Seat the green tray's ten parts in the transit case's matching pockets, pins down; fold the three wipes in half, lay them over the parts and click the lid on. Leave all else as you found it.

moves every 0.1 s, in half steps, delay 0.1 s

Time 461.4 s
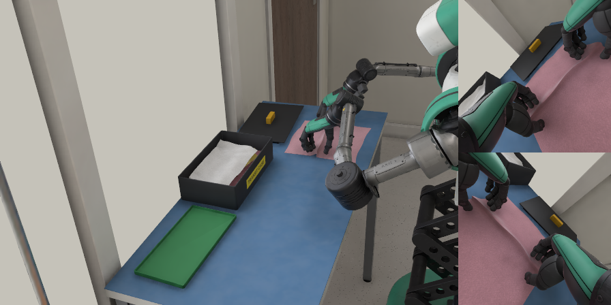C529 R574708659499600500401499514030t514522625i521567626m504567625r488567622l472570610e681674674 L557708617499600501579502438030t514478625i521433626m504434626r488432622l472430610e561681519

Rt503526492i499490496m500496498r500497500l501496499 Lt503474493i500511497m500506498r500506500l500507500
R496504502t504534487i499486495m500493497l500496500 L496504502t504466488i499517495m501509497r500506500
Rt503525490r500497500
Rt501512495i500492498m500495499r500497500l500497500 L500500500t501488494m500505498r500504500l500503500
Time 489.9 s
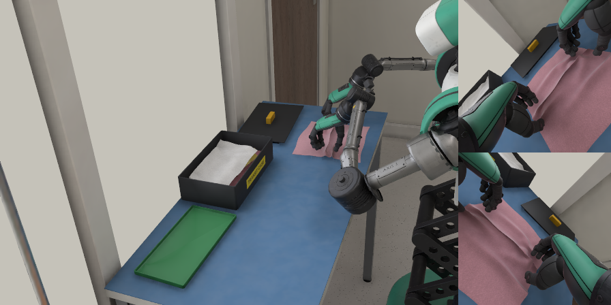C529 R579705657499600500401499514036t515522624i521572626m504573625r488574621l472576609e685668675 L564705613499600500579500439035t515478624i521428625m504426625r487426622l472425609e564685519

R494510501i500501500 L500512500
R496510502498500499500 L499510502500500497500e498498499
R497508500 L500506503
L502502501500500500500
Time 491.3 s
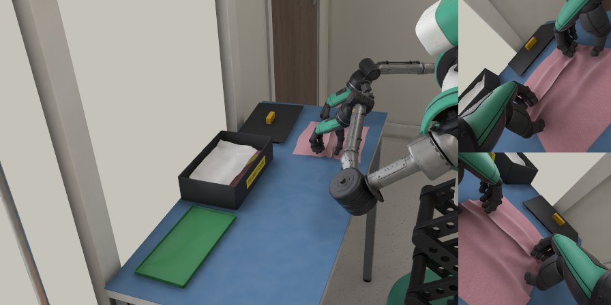C529 R577708658500600500401500513037t515521624i521573625m504573625r488573621l472576609e684671674 L565709613500600500579500439037t515479624i521427625m504427625r487426622l472425609e564686519

L500506500
hold
R500504500 Lr500502500l500502500
Lt500495500i500502500m500501500r500505500l500505500
Lt501492499i500504500m500502500
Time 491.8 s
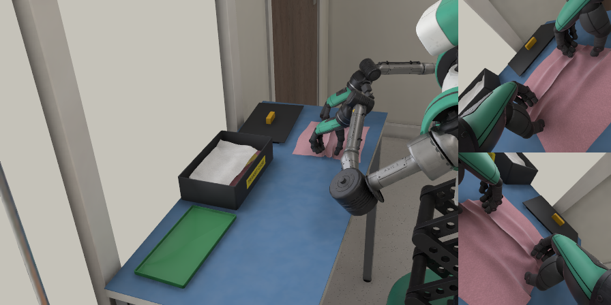C529 R577708658500600500401500513037t515521624i521573625m504573625r488573621l472576609e684671674 L565709613500600500579500439037t515479624i521427625m504427625r487427622l472425609e564686519

Rt500503500i500497500m500497500r500498500l500497500 Lt501489498i500506499
R503504500t500508500i500491500m500492500r500492500l500491500 L498504499t502479495i500511498m500505499r500502500l501502500
R506504499t500505500i500497500m500499500r500495500l500494500 L501504498t502474491i499517496m500508498r500502500l501502500
R507504498t501517496i500490498m500496499r500495500l500495500 Lt502479492i499516496m500508498r500503500l500503500
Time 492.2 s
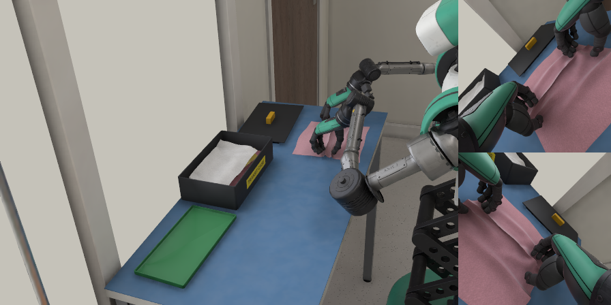C529 R577708658499600500401500513033t515523624i521572626m504570625r488570621l472572609e684670674 L564709614500600500579500439023t516468622i521430625m504430625r488432622l472430609e564686519

R510504497t503526491i499482495m500493497r500496500l500496500 L504502498t501486495i500512497m500507499r500505500l500505500
R510504497t503528489i499480494m501491497 Li500508498m500506499r500505500l500505500
R508502499t502518493m501493498r500496500l500497500 L503502500t501493498i500510497m500505499r500505500l500505500
R506500499t498482506i501507502m500501502r500499500 L503502500t500494498i500510497m500505499r500505500l500505500
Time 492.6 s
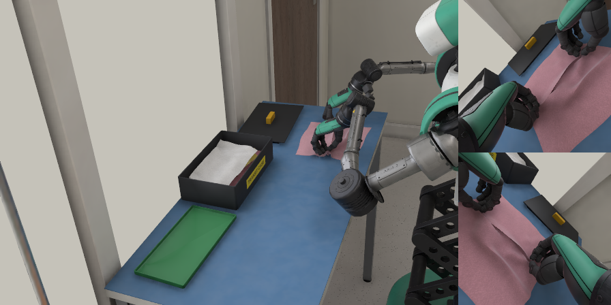C529 R579709657500600500401500513000t517546618i520559623m504563623r488564621l472566609e685669674 L565709613500600500579500439000t517450617i521440623m504439623r488437622l472435609e564686518

R506500499t499491504i501502501r500497500l500498500 L504504498t500497500i500509498m500503500
R507502498t500503500i500495500m500499501r500497500l501497500 L504504498t499501502i500507499m500502501r500503500l500503500
R507504498t502517494i500490498m500497499 L504504498t499504503i499505499m500501501r500503500l500502500
Rt501514495i500492498r500498500l500498500 Lt498507503i500504499r500503500l500503500
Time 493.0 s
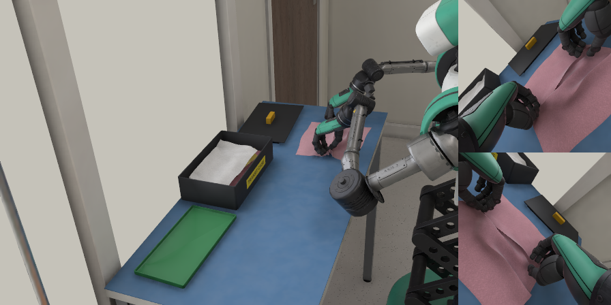C529 R580709657500600500401500513008t516538622i521561624m504562624r488561621l472563609e687668675 L565709613500600500579500439000t517450618i521441624m504441623r488441622l472440609e564686518

Rt500504499i500496499m500497500r500498500l500498500 Lt499508504i500503500r500503500l500503500
Rt500499501i500498500m500500501r500498500l500498500 Lt499508503i500502500m500500501
Rt500497502i500499500m500501501r500498500l500498500 Lt499506502i500501500
Rt499495502m500501501r500498500l500498500 Li500501500r500501500l500501500
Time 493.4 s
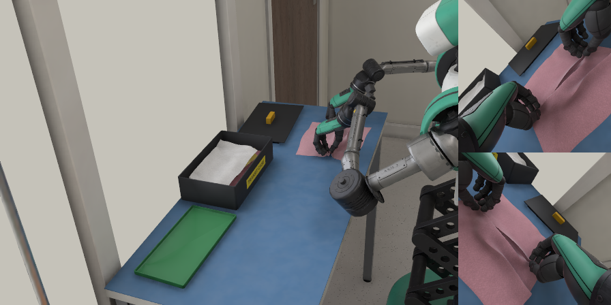C529 R580709657500600500401500513000t516545621i521558624m504559624r488558621l472560609e687668675 L565709613500600500579500439002t516458622i521441625m504442624r488445622l472443609e564686518

Rt499495502i500500501 Lt500503501
Rt499495502 Li500501500
Rt500496501i500501501r500499500l500499500 Lt500507501i500496500m500496500r500492500l501493500
Rl500498500 Lm500495501
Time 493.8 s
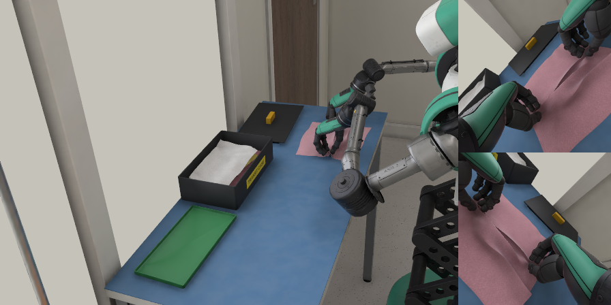C529 R580708657500600500401500513004t515539623i521558625m504560625r488556621l472558609e687668675 L565709613500600500579500439006t515462623i521441625m504442625r488446622l472444609e564686518

Rr500498500 Li500496501m500495501r500493500l500493500
Rr500499500 Lt500506501i500496501m500498501
Rt500499501 Lt500506502m500498501l500498500
Lt500506501m500498501
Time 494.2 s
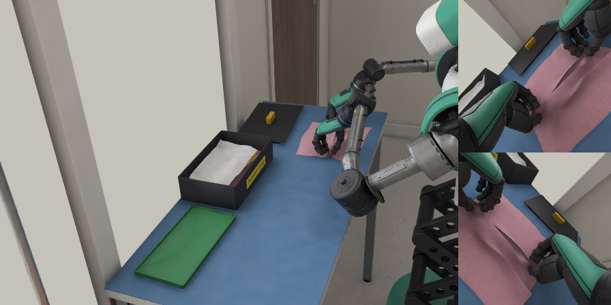C529 R580708657499600500401500513007t515537623i521559625m504560625r488555621l472556609e687668675 L565709613500600500579500439012t515466623i521439625m504438625r487438622l472436609e564686518

Li501496501
Lt500506501
Lt499506502
hold
Rt500501500i500499500
Rt501511496i500494498m500497499 L500506500
Rt502521491i500488496m500494498 Lt500506501
R500504500t503526487i499485494m500492497r500499500 L500504500i499500501
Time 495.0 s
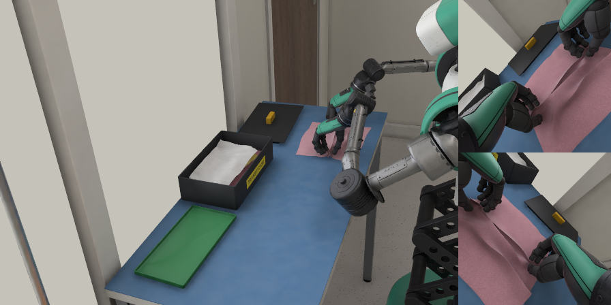C529 R580708657500600500401500513004t515539623i521558625m504559625r488555621l472556609e687668675 L565709613500600500579500439016t515468624i522436625m504437626r487437622l473435609e564686519

hold
R501504498i499486494l500499500 Lt500506501
Rt503520490 Lm500501500
Ri500485494m500495498r500499500 Li500501500
